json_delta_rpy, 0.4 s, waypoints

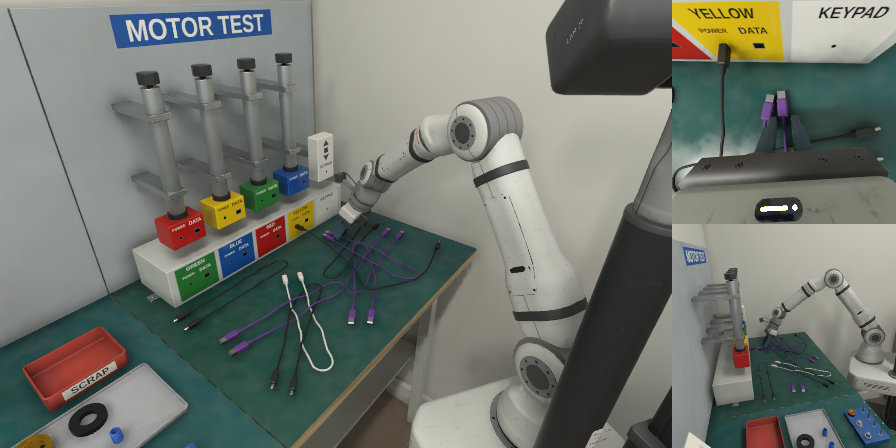R 687 169 21, 36 31 -88, 64 -77 0, 20. Base. Camera -269 484 616, 83 -26 -49, -30 -95 0

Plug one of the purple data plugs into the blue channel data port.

{"arm": {"position": {"x": 8.0, "y": 6.8, "z": -3.8}}, "base": {"forward": 0.2, "left": 0.0, "turn_left": 0.0}}
